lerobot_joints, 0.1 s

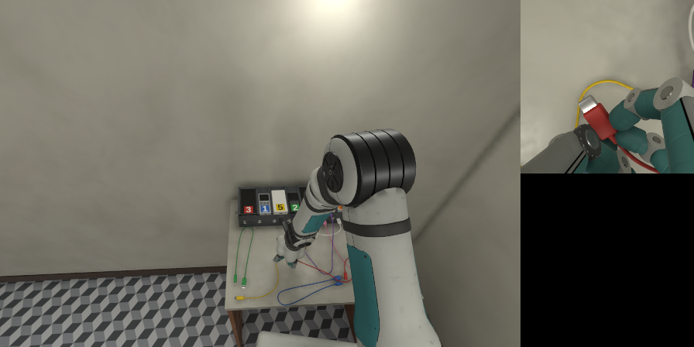R joints -18 37 128 90 2 48, 484 153 73, 23 12 -97, -46 -86 -22, 22, tips 0 28 99, 14 -3 133, 9 11 133, -9 11 133, -15 -4 134. Torso joints 790. Base. Camera 24 197 922, 72 8 -69, 11 -99 0
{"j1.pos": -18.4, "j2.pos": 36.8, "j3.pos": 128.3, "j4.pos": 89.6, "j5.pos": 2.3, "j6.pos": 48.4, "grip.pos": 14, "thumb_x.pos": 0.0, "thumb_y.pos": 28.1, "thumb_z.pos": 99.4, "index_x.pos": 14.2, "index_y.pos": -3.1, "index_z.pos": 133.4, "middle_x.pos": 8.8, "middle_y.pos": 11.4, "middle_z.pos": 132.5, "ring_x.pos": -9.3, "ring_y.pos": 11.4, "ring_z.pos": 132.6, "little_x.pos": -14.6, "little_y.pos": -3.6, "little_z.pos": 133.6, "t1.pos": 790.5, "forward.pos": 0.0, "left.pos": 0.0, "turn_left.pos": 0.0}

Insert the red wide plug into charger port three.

{"j1.pos": -21.7, "j2.pos": 39.9, "j3.pos": 123.1, "j4.pos": 109.4, "j5.pos": -3.2, "j6.pos": 42.8, "grip.pos": 5, "thumb_x.pos": 0.0, "thumb_y.pos": 28.1, "thumb_z.pos": 99.9, "index_x.pos": 12.7, "index_y.pos": -2.2, "index_z.pos": 132.3, "middle_x.pos": 6.1, "middle_y.pos": 9.3, "middle_z.pos": 130.8, "ring_x.pos": -7.2, "ring_y.pos": 10.1, "ring_z.pos": 131.2, "little_x.pos": -12.3, "little_y.pos": -2.8, "little_z.pos": 132.3, "t1.pos": 790.5, "forward.pos": -0.1, "left.pos": 0.0, "turn_left.pos": 0.0}
